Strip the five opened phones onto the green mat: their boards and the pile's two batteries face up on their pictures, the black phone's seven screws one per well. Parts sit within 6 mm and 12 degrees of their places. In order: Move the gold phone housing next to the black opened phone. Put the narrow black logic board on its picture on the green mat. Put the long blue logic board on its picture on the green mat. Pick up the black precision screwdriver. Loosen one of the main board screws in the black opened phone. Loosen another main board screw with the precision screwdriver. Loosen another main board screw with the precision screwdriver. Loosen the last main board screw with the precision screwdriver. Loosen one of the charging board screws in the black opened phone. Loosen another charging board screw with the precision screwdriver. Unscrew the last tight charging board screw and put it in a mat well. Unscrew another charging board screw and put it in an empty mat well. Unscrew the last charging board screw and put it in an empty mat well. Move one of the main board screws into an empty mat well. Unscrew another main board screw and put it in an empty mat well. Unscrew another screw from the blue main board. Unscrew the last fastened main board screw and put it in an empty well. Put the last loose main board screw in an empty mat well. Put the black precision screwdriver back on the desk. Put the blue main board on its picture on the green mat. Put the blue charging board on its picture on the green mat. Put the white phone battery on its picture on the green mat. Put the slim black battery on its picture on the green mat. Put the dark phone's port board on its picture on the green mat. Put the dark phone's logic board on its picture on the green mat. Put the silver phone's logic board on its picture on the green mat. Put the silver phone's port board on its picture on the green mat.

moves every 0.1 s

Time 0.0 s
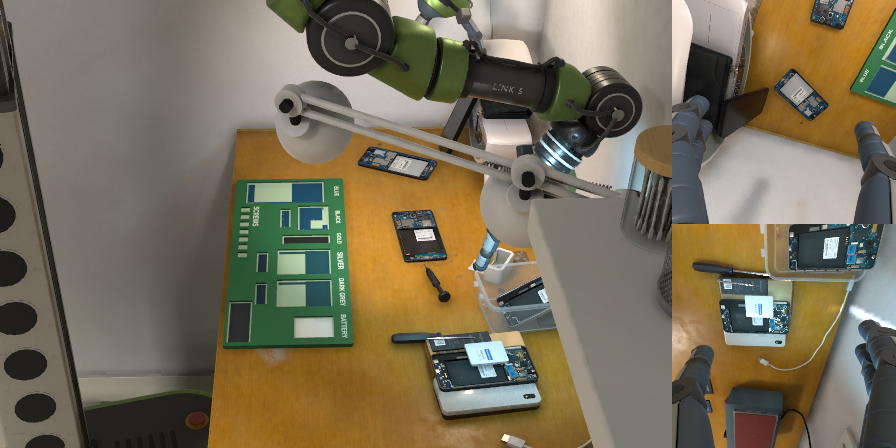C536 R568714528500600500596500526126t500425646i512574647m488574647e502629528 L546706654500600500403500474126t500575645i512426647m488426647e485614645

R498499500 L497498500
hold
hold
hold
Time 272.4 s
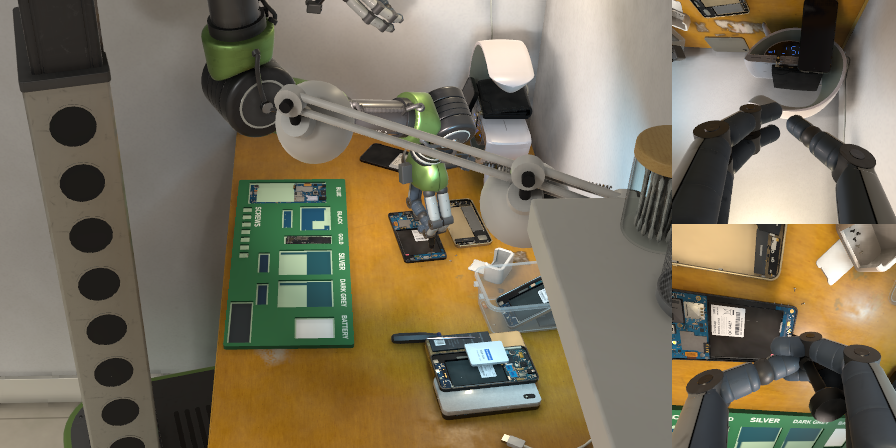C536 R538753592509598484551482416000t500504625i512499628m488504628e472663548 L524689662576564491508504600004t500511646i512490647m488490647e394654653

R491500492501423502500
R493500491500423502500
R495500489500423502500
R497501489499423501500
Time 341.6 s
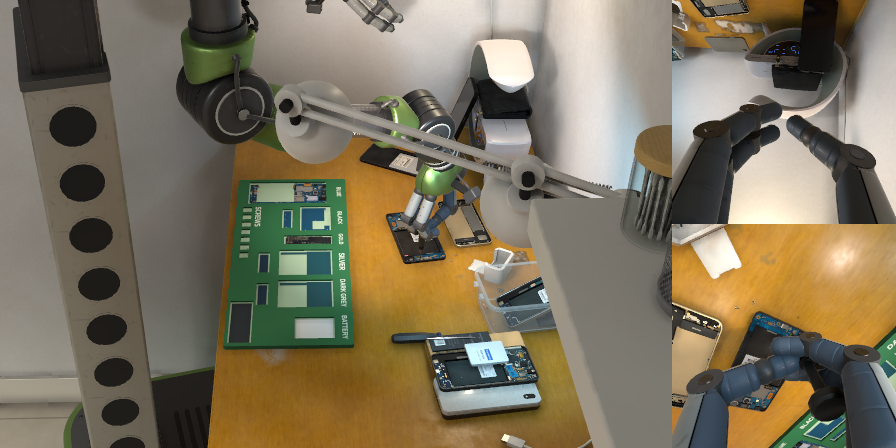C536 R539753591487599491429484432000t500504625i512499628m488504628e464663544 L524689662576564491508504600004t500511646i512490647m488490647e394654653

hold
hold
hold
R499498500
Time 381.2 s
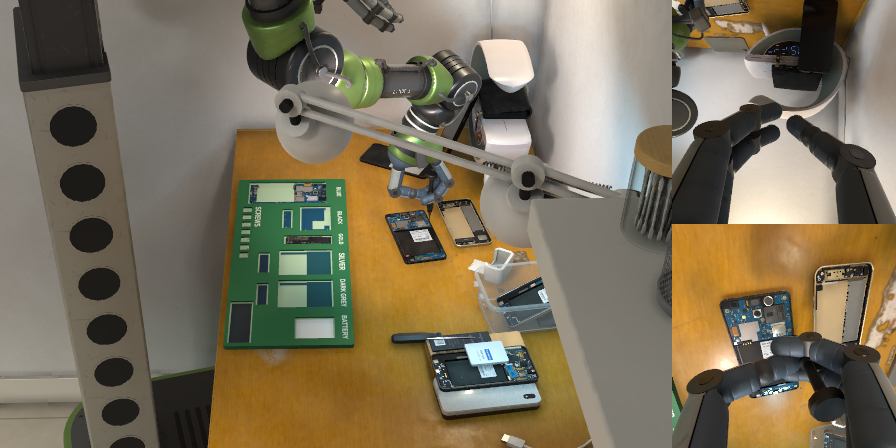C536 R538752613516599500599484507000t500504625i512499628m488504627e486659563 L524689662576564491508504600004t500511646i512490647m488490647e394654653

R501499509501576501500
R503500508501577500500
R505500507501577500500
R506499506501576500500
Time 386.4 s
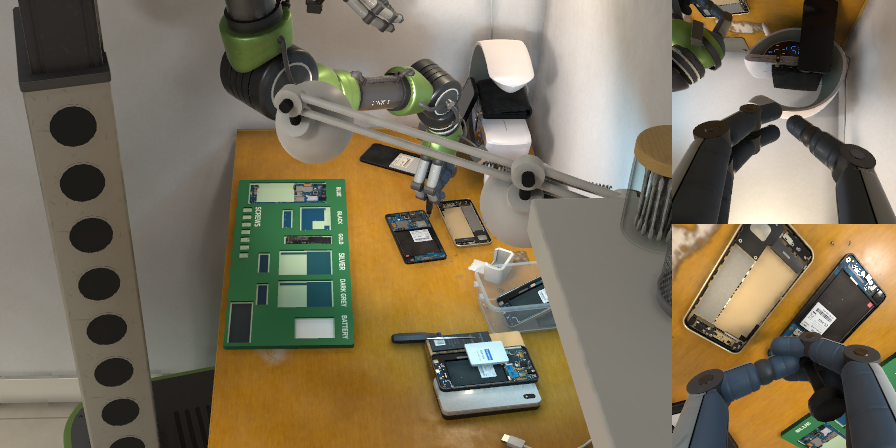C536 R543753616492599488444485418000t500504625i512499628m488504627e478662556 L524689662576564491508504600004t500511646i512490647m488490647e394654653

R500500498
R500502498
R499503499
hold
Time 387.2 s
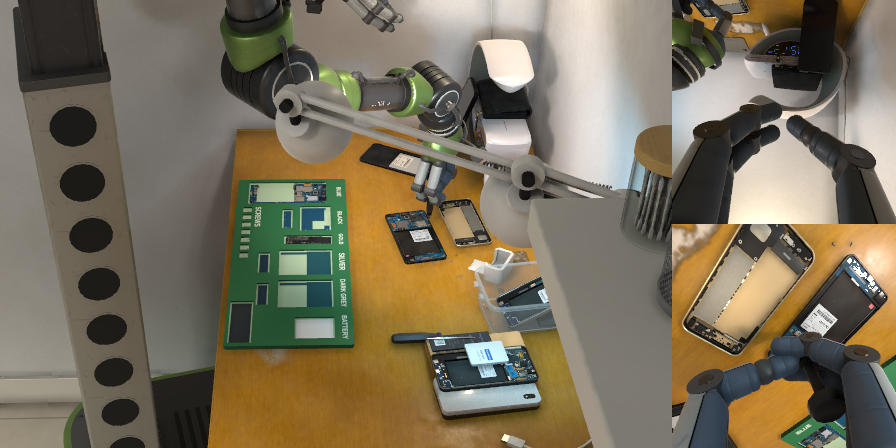C536 R543753616492599488444485418000t500504625i512499628m488504627e478661556 L524689662576564491508504600004t500511646i512490647m488490647e394654653

R497501501500481500500
R494501502500461500500
R491501503500442500500
R489501502500432500500
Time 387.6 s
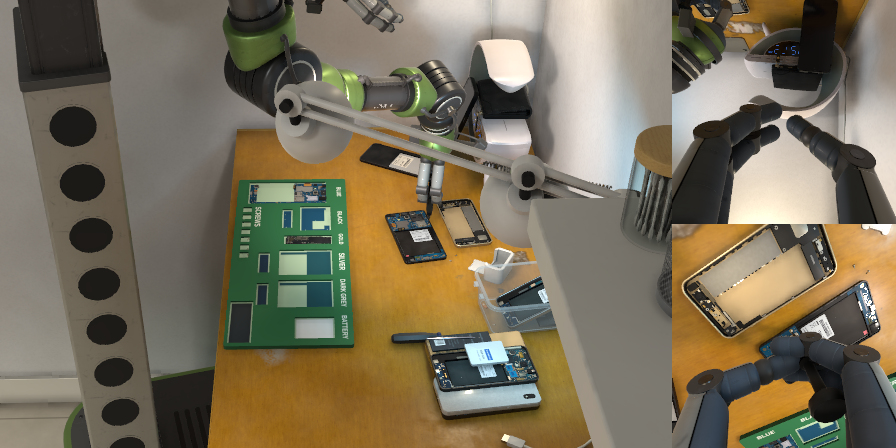C536 R542753616498599485484484402000t500504625i512499628m488504627e479661557 L524689662576564491508504600004t500511646i512490647m488490647e394654653

R489501500500427501500
R489500498501424501500
R489500495501423501500
R489500492501423501500
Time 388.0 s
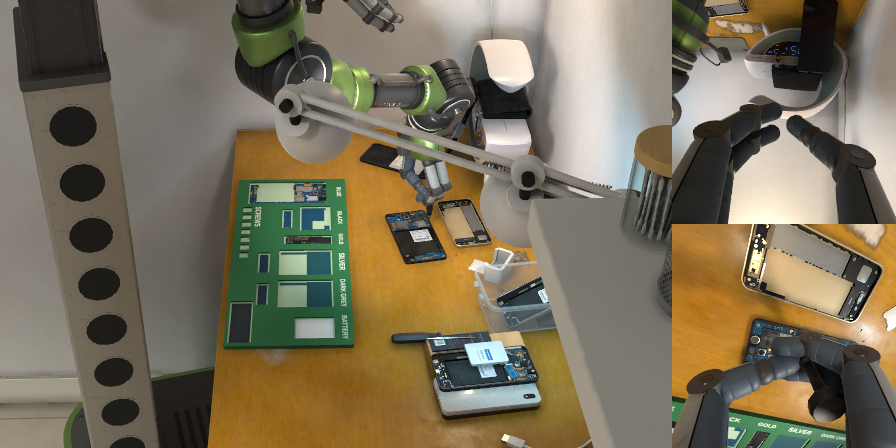C536 R539753616511599488565484426000t500504625i512499628m488504627e483660559 L524689662576564491508504600004t500511646i512490647m488490647e394654653

R491500491500423502500
R494500489500423502500
R496500488499423502500
R499501488499423501500
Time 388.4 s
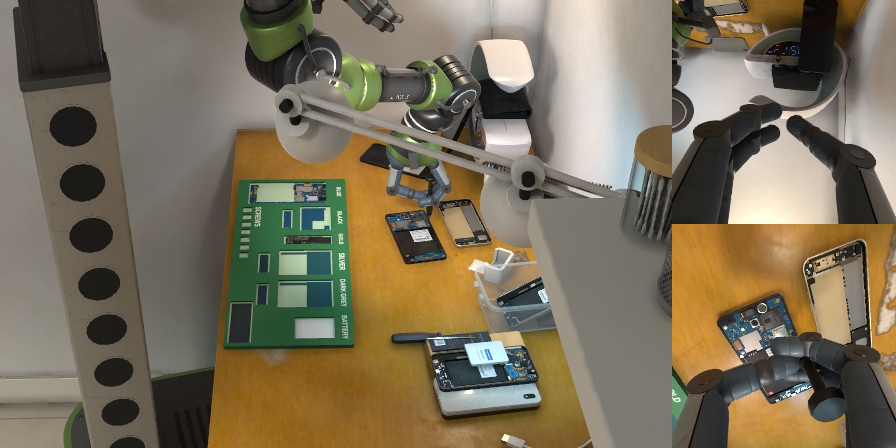C536 R537753613516599501599484505000t500504625i512499628m488504627e486659562 L524689662576564491508504600004t500511646i512490647m488490647e394654653

R501501488499423501500
R504500489499424501500
R506500490499424501500
R508500491499423500500
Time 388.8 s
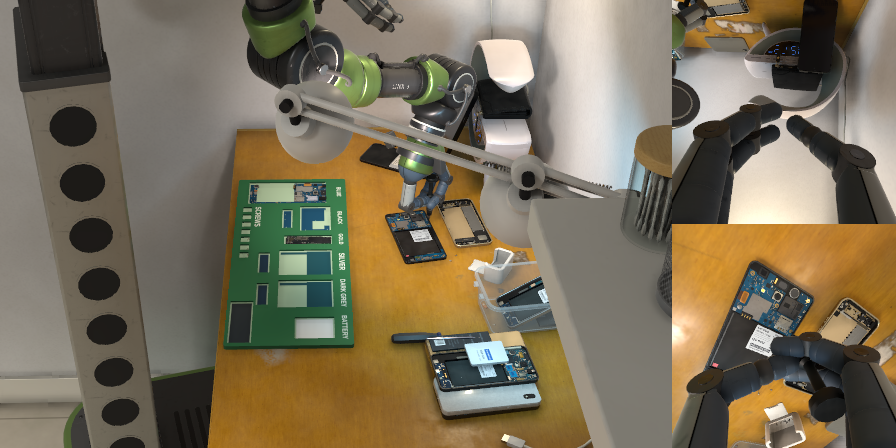C536 R539753610509599513559484579000t500504625i512499628m488504627e486659564 L524689662576564491508504600004t500511646i512490647m488490647e394654653

R509501493499423500500
R510501496499423500500
R510500499499423499500
R510500501499423499500
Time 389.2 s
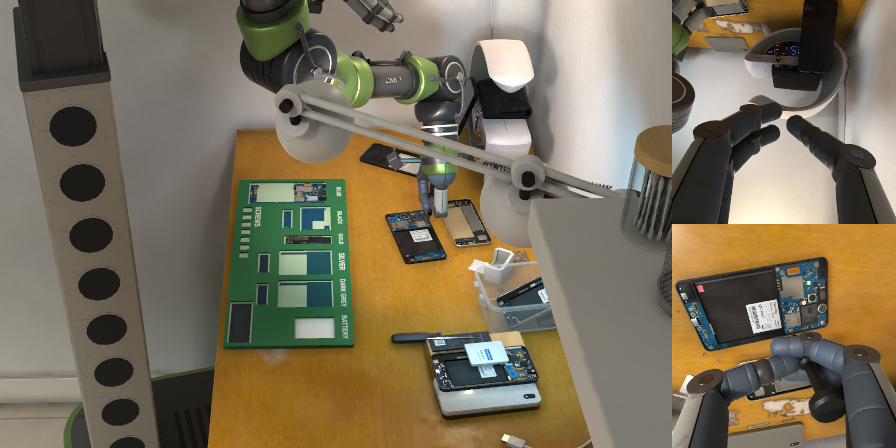C536 R542753609496599516475484595000t500504625i512499628m488504627e484659563 L524689662576564491508504600004t500511646i512490647m488490647e394654653

R509500503499423499500
R508500506499423499500
R506501508500423499500
R504501510500424499500
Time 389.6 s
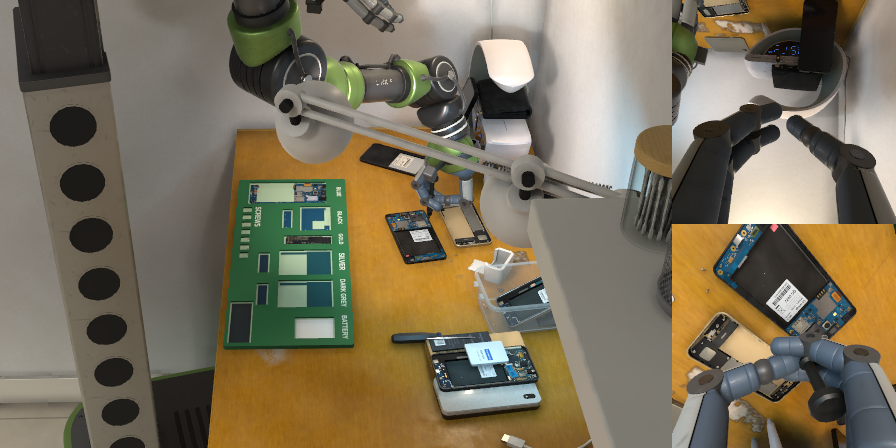C536 R545753611485599506409484539000t500504625i512499628m488504627e481660560 L524689662576564491508504600004t500511646i512490647m488490647e394654653

R502500510501427499500
R500500509501431498500
R499500508501439498500
R498500505501458498500
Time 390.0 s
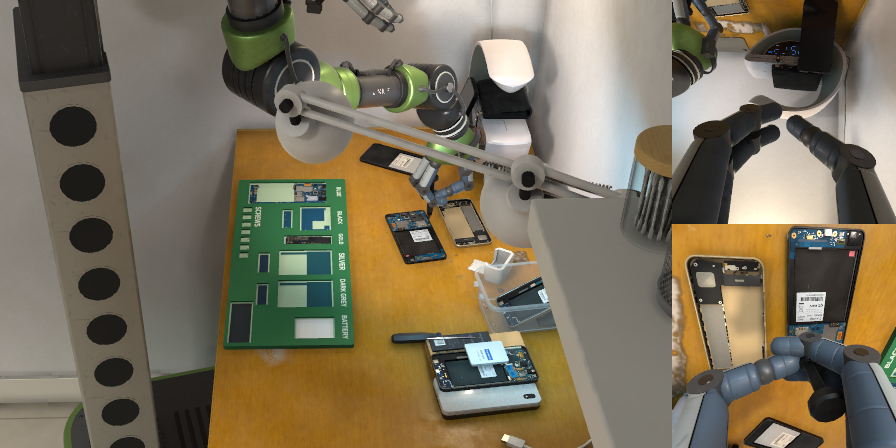C536 R545753614486599494408485464000t500504625i512499628m488504627e478661557 L524689662576564491508504600004t500511646i512490647m488490647e394654653

R498500502501478499500
R497499499
R498497499
R499494499
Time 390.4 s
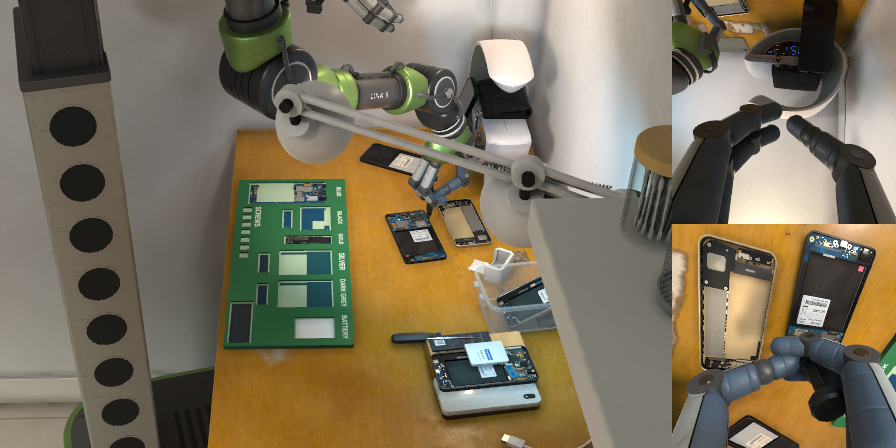C536 R544753614487599493413485453000t500504625i512499628m488504627e477662556 L524689662576564491508504600004t500511646i512490647m488490647e394654653

R500492500
R500493500
hold
hold
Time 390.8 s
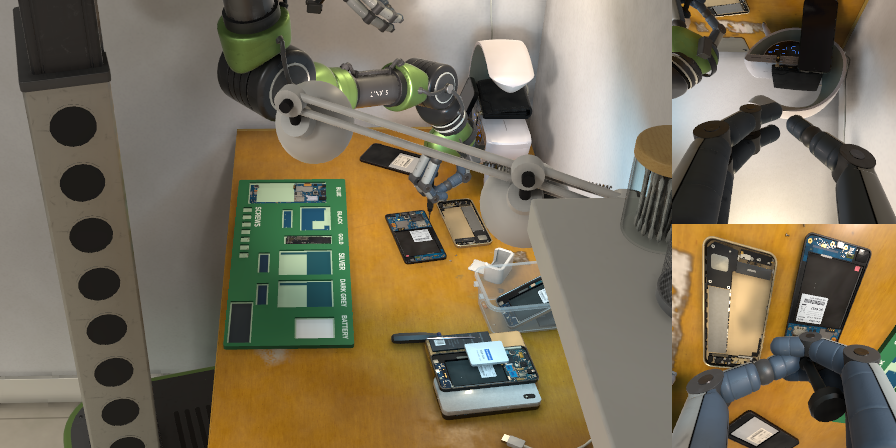C536 R545751614487599493413485453000t500504625i512499628m488504627e477662556 L524689662576564491508504600004t500511646i512490647m488490647e394654653

hold
R500500497500521500500
R500501494500541500500
R501502491500560500500
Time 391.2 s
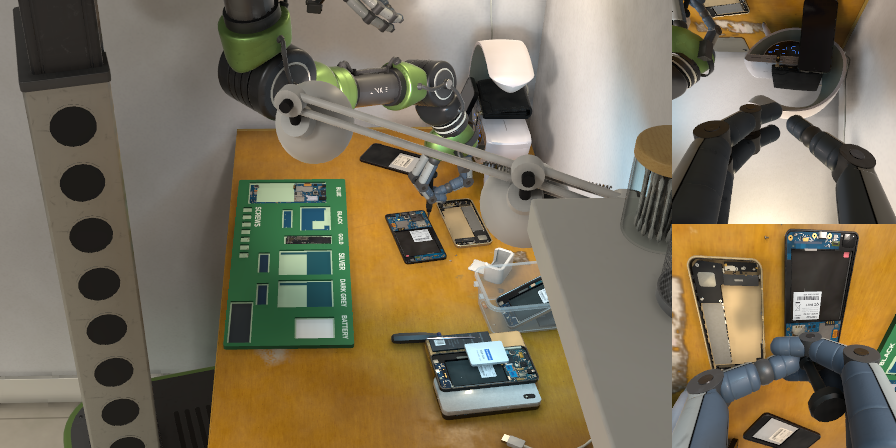C536 R545751613485599497404485479000t500504625i512499628m488504627e477662556 L524689662576564491508504600004t500511646i512490647m488490647e394654653

R500501490500569500500
R498500490500574499500
R496499490500576499500
R494499492499576499500
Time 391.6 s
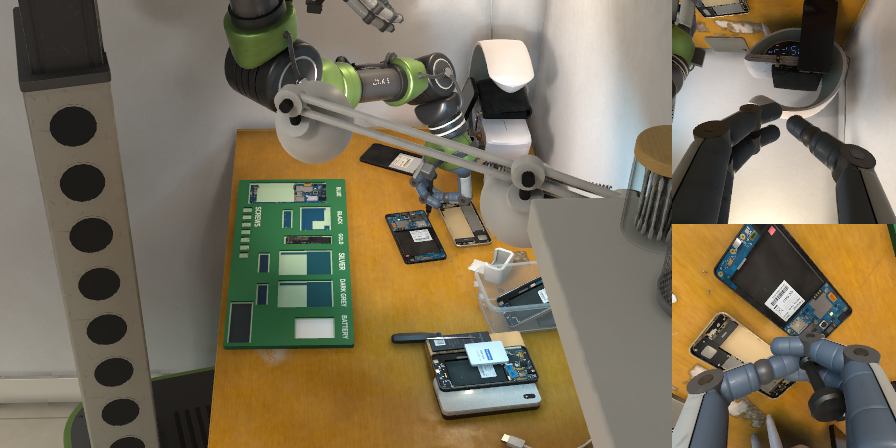C536 R544752610488599510421485559000t500504625i512499628m488504627e479661559 L525689662576564491508504600004t500511646i512490647m488490647e394654653

R493499494499576500500
R491499495499576500500
R490499497500576500500
R489500498500576500500
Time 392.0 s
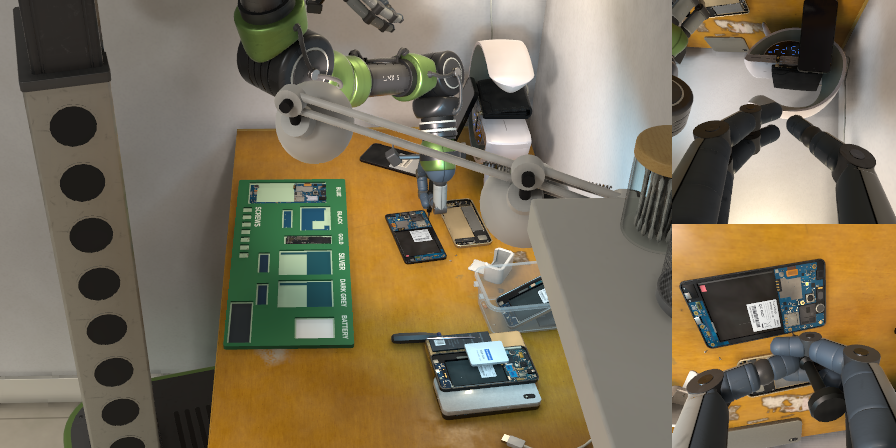C536 R541752609500599515496485599000t500504625i512499628m488504627e483660563 L525689662576564491508504600004t500511646i512490647m488490647e394654653

R489499501500576500500
R490499503500576501500
R491499505500576501500
R493499507500576501500
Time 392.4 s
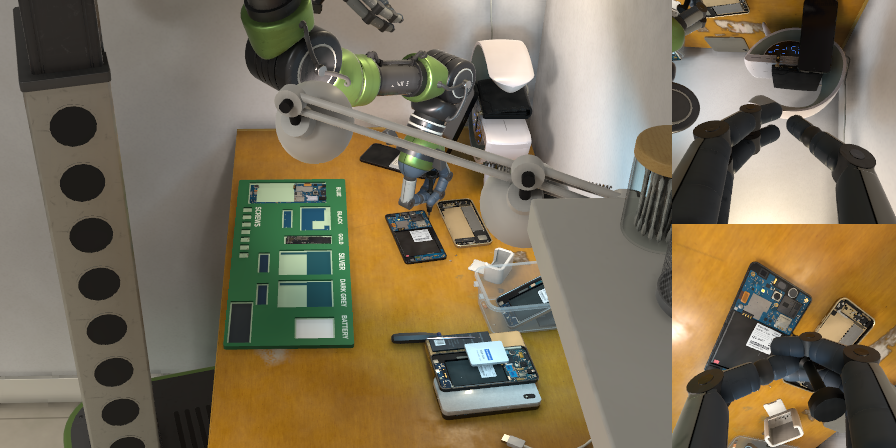C536 R538752611512599510574484565000t500504625i512499628m488504627e486659564 L524689662576564491508504600004t500511646i512490647m488490647e394654653

R495500508500576501500
R497500509500577501500
R499500509500577501500
R500499509501576500500
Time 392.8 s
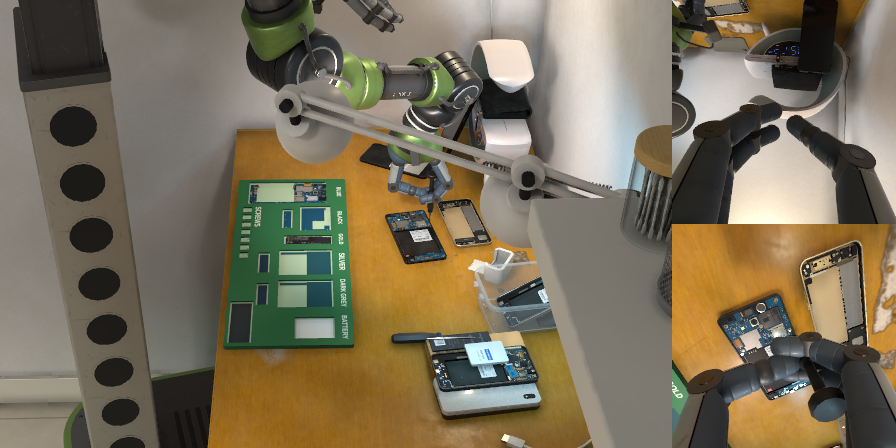C536 R538752614515599496597485482000t500504625i512499628m488504627e486659562 L524689662576564491508504600004t500511646i512490647m488490647e394654653

R503499508501576500500
R504499507501576500500
R507499506501576500500
R507499503501576500500
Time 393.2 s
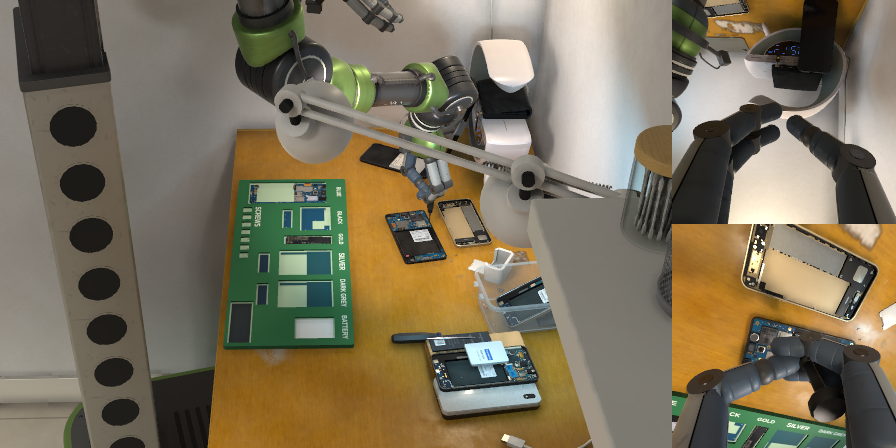C536 R540752616507599486547485413000t500504625i512499628m488504627e483660559 L524689662576564491508504600004t500511646i512490647m488490647e394654653

R509499502500576500500
R508499500500574499500
R508499499501569499500
R507500498501560499500
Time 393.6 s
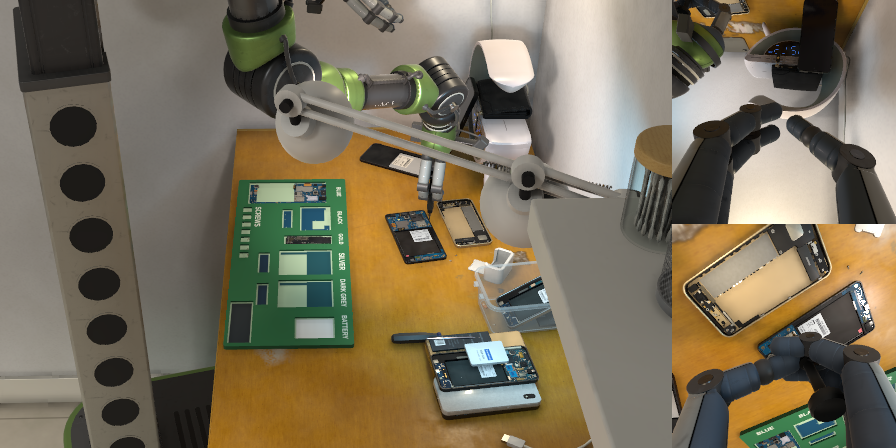C536 R543752616494599485466484407000t500504625i512499628m488504627e479661556 L525689662576564491508504600004t500511646i512490647m488490647e394654653

R504500499501539499500
R501501499
R499502500
R499502499
